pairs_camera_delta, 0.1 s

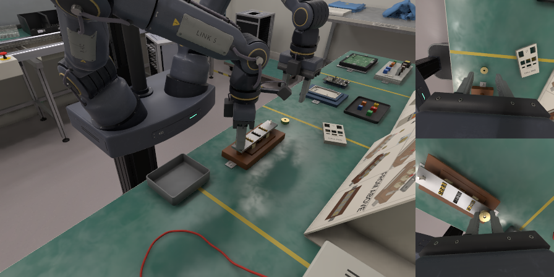R 83 6 674, 0 81 59, -8 59 -81, 23. L 259 -133 806, -1 81 59, 73 40 -55, 50. Base. Camera 461, 0 -81 -59

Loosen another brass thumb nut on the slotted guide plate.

R: position x=+0 y=-1 z=+0 rotation rx=+0.1 ry=-9.3 rz=-6.7 grip=+12 | L: position x=+0 y=+0 z=+0 | base forward=+0 left=+0 turn_left=+0.0
